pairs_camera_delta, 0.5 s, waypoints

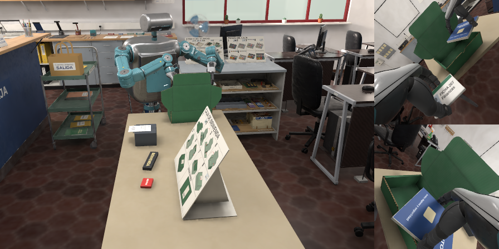R -61 -191 1919, 1 92 39, 53 33 -78, 96, tips 15 -15 122, 21 101 125, 4 102 125. L 157 -286 2098, 1 92 39, -5 -39 92, 53, tips 16 -6 124, 21 -74 126, 4 -73 125. Base. Camera 715, 0 -92 -39

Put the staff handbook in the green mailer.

R: position x=+67 y=+8 z=+11 rotation rx=+0.0 ry=+18.8 rz=+7.8 grip=-9 thumb thumb_x=+0 thumb_y=+16 thumb_z=+4 index index_x=+0 index_y=-11 index_z=+2 middle middle_x=+0 middle_y=-4 middle_z=+1 | L: position x=+0 y=+0 z=+0 rotation rx=-0.1 ry=+0.0 rz=+0.1 grip=-14 thumb thumb_x=+1 thumb_y=-13 thumb_z=+0 index index_x=+0 index_y=+7 index_z=-1 middle middle_x=+0 middle_y=+5 middle_z=-1 | base forward=+0 left=+0 turn_left=+0.0
